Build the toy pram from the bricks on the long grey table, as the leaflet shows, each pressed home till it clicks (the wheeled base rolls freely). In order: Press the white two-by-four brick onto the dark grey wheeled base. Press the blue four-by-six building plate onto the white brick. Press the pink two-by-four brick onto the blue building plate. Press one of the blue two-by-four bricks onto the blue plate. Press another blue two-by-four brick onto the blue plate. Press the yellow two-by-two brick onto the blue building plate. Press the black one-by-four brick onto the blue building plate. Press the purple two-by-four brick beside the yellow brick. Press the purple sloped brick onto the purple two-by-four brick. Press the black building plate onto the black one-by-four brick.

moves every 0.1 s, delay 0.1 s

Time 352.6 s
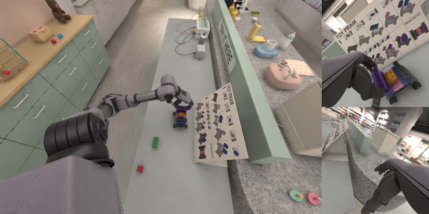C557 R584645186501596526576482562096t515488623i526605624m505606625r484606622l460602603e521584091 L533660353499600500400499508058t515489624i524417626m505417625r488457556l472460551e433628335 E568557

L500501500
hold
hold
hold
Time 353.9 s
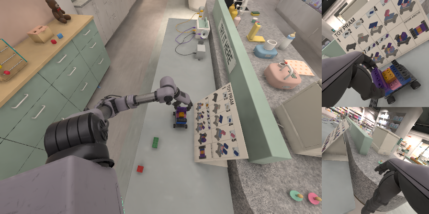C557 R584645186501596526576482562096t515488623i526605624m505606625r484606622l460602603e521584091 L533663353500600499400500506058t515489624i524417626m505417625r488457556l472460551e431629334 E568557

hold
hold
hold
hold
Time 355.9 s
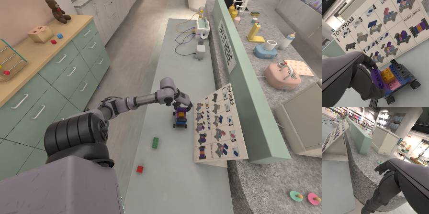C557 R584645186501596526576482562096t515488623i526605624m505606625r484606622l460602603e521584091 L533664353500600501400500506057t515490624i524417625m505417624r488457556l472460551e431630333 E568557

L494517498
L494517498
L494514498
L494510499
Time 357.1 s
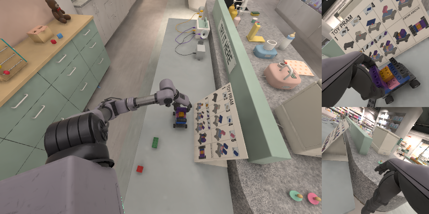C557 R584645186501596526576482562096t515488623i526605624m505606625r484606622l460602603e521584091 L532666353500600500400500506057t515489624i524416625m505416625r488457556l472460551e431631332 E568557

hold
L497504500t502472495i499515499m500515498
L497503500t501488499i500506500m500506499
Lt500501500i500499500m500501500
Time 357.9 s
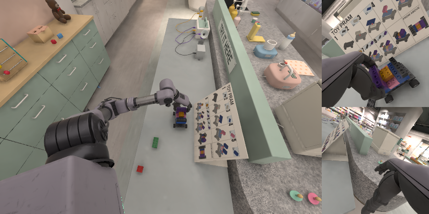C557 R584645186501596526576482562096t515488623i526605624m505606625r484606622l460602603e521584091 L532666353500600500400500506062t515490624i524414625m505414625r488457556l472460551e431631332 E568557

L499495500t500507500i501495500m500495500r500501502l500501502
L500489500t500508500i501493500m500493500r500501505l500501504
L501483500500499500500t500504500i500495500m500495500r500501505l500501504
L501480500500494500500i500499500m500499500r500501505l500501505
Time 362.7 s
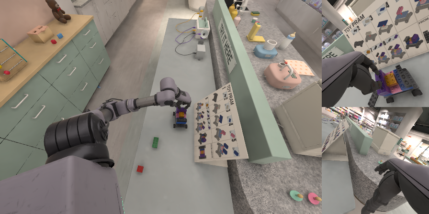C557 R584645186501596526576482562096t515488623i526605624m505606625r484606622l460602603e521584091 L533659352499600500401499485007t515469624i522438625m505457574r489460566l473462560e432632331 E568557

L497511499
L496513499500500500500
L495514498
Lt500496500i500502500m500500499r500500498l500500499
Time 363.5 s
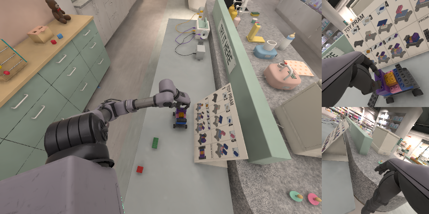C557 R584645186501596526576482562096t515488623i526605624m505606625r484606622l460602603e520585091 L532660352501600501401501485005t515468623i522440624m505456571r489460563l473462557e431632330 E568557

Lm500500497l500500498
L495516498m500500497r500500497l500500498
L495517498
Lm500499498r500499498l500499498
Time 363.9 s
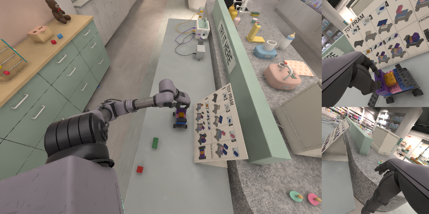C557 R584645187501596526576482562096t515488623i526605624m505606625r484606622l460602603e520584091 L533660352501600501401501485005t515468623i522440624m505456568r489460560l473462555e431632330 E568557

hold
Lm500500499
hold
hold
L494519497
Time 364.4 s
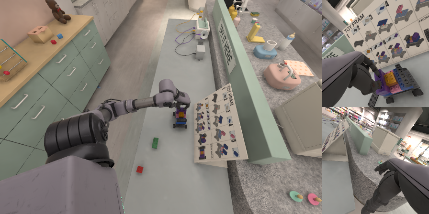C557 R584645186501596526576482562096t515488623i526605624m505606625r484606622l460602603e520585091 L532660352501600501401501485005t515468623i522440624m505456566r488459559l473461553e431632330 E568557

L494521497
hold
L494521496r500500501
Lt501495500i500505499
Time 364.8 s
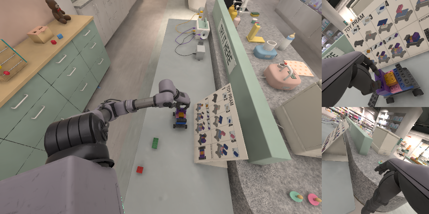C557 R584645187501596526576482562096t515488623i526605624m505606625r484606622l460602603e520585091 L532660352501600501401501485004t515467623i522440624m505456566r488459559l473461553e430632330 E568557

Lt501494499i499506498r500499500
Lt501492499i499508498m500500499r500499499l500499499
Lt501491498m500499498r500499498
L494519497i499510497r500499498l500499499
L496514497m500499498r500499498l500499499
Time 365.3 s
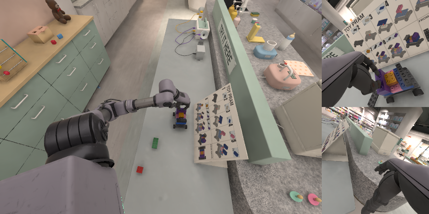C557 R584645187501596526576482562096t515488623i526605624m505606625r484606622l460602603e520585091 L532660352501600501401501485004t514467623i522440624m505456565r488458558l472461553e431632330 E568557

L498507497i499509497
L499502498t502493499i499508498r500500499l500500499
L500498499t503495499i500505498m500500499
L500498500t502498500i500504499
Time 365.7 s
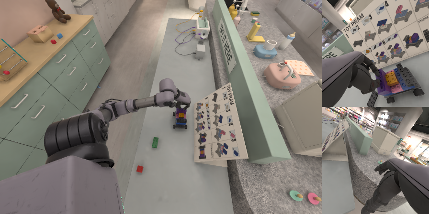C557 R584644186501596526576482562096t515488623i526605624m505606625r484606622l460602603e521584091 L533660352500600500401500485000t513463622i521443624m505455563r488457556l472460552e432632331 E568557

Lt500509503i501491503m500502511r500503510l501503508
Lm500504509
Lm500501510
hold
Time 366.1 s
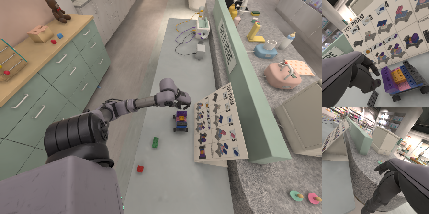C557 R584644186501596526576482562096t515488623i526605624m505606625r484606622l460602603e521584091 L533659352500600500401500485002t515466624i522440625m505458571r489460564l473463557e432632331 E568557

hold
R500500500 L500494500m500499500
L500488500t500504500i500497500
L500486500t500507500i501493500
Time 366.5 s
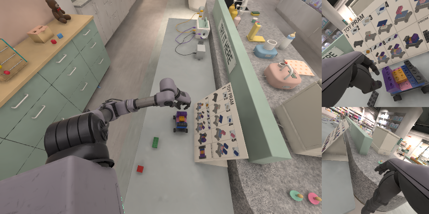C557 R584644186501596526576482562096t515488623i526605624m505606625r484606622l460602603e521584091 L533657352500600500401500485007t515469625i522438625m505457574r489460566l473463559e432631332 E568557

L500489500t500510500i501490500
L500494500t500511500i501489500
L500498500t500511499i501489500
Lt500510499i501490500
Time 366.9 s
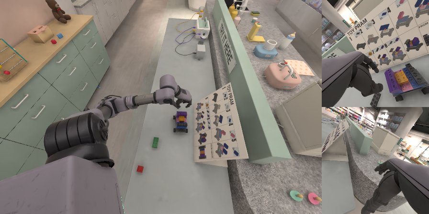C557 R584644186501596526576482562096t515488623i526605624m505606625r484606622l460602603e521584091 L533654352500600500401500485021t515478625i523428625m505456574r489460566l473463559e432629334 E568557

Lt500507500
hold
hold
Lt500505501i501494501
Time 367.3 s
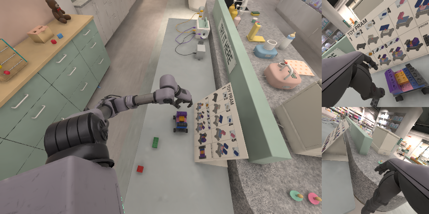C557 R584644186501596526576482562096t515488623i526605624m505606625r484606622l460602603e521584091 L533653352500600500401500485036t515489624i524418625m505456574r489460566l473463559e432629334 E568557

Lt500513500i501487501
Lt500519499i502480499
Lt500519498i501486499
Li501490498
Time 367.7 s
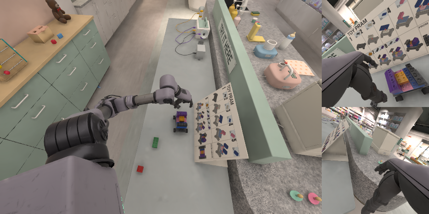C557 R584644186501596526576482562096t515488623i526605624m505606625r484606622l460602603e521584091 L533654352500600500401500485059t515504625i525402626m505456574r489460566l473463559e432629334 E568557

hold
hold
Li500499500
L500502503500503500500t500497501i499507501
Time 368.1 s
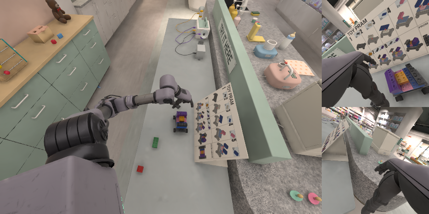C557 R584644186501596526576482562096t515488623i526605624m505606625r484606622l460602603e521584091 L533654352500600500401500485071t515512623i526396624m505456574r489460566l473463559e432629334 E568557

L500508509500508500500t500494501i499511501
L499514517500513500500t500491501i499513500
L499519524500519500500t500489501i499511497
L498522528500522500500t500489499i499510492
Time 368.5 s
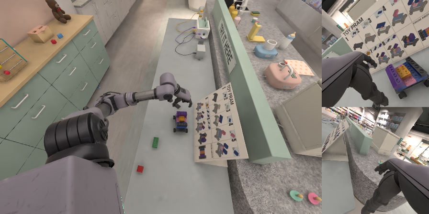C557 R584644186501596526576482562096t515488623i526605624m505606625r484606622l460602603e521584091 L532658357500600500400500501057t515505624i525408625m505456574r489460566l473463559e431626337 E568557

L498523530500523500500t500489494i500506494
L498525530500525500500t500489489i500504493
L499525530500525500500t500496493i500502496
L499524529501524500500t500497496i500500499
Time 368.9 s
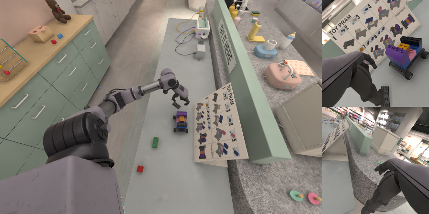C557 R584644186501596526576482562096t515488623i526605624m505606625r484606622l460602603e521584091 L532669370500600500407500536038t515490617i524418617m505456574r489460566l473463559e439624340 E568557

L499524527501523500500t500497501i500504499m500500499r500500499l500499500
L499523521500518500500t500499498i500500499m500500501r500499500
L499519513500512500500t500499500i500502500m500501500r500500499
L498513507501506501500t500496499i500504499m500500498r500500498l500500498
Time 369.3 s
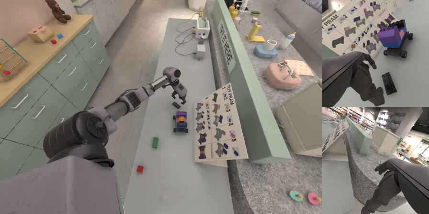C557 R584644186501596526576482562096t515488623i526605624m505606625r484606622l460602603e521584091 L532679380501600499422501562035t515488615i524420615m505456574r489460566l473462559e458625340 E568557

L499507503501502501500t500501499i500499500m500499500r500501500l500500501
Lm500500501r500500501l500500501
hold
hold
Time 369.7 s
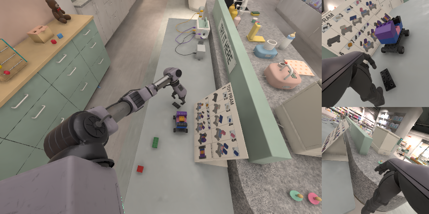C557 R584644186501596526576482562096t515488623i526605624m505606625r484606622l460602603e521584091 L532681381500600499424500565035t515488614i524419615m505456574r489460566l473462560e464624339 E568557

hold
hold
L500506498
L499512496500501500500
L499517496
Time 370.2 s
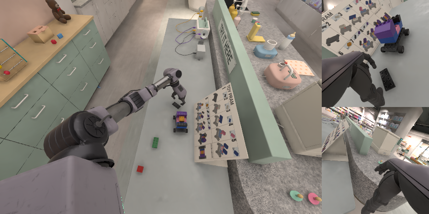C557 R584645186501596526576482562096t515488623i526605624m505606625r484606622l460602603e521584091 L531683381500600500424500565036t515489614i524419615m505457575r489460566l473462560e464625339 E568557

L500519498
L501516499
L500511499
L500505500
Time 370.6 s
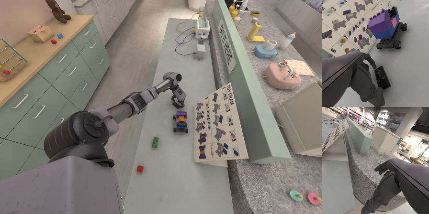C557 R584644186501596526576482562096t515488623i526605624m505606625r484606622l460602603e521584091 L531690380500600499425500566036t515489614i524418615m505457575r489460566l473462560e467626337 E568557

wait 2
Lt500496500i500504500
L500502500t500494499i499506499m500500498r500500499l500500498
Lm500500497r500500498
Lr500500497l500500498
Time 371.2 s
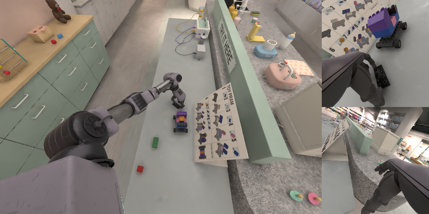C557 R584645186501596526576482562096t515488623i526605624m505606625r484606622l460602603e521584091 L531691380500600500425500566035t516488613i524419615m505457574r489460566l473462559e467626337 E568557

Lt500495500m500500498
Ll500500499
Lm500500499
L499502500
hold
L499501500
L499498500
L499490499
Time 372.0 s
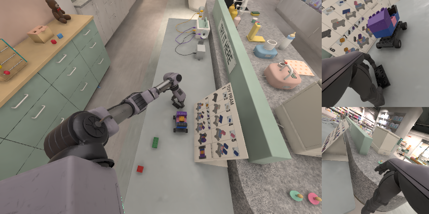C557 R584645186501596526576482562096t515488623i526605624m505606625r484606622l460602603e521584091 L531690380500600500424500566034t515487613i524419614m505457571r489460563l473462557e467626337 E568557

L500480500t501495499i500506499
L500468501
L501458500t501493499i499507499m500500499r500499499l500500499
L500451496500498500500t501492499i499508498m500500498r500499498
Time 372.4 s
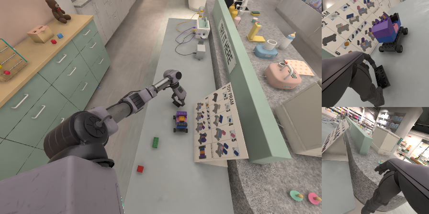C557 R584644186501596526576482562096t515488623i526605624m505606625r484606622l460602603e521584091 L531682380500600500424500566034t515487614i524420615m505457571r489460563l473462557e463625339 E568557

L500450490500495500500
L499457477500490500500t501490499i499510498l500499499
L500468465499484500500
L500483459499482500500t502488498i499511497m500499499r500500499l500499498
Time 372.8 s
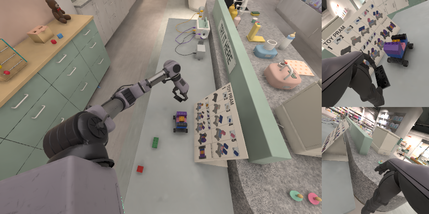C557 R584644186501596526576482562096t515488623i526605624m505606625r484606622l460602603e521584091 L531660373499600501417499556034t515487614i524420615m505457569r488459561l473462556e444620344 E568557

L501494458499481499500
L501499457499481499500t502487497i499513496m500499498r500500498
L501500456499481499500
L501501457499481499500t503485497i499515496
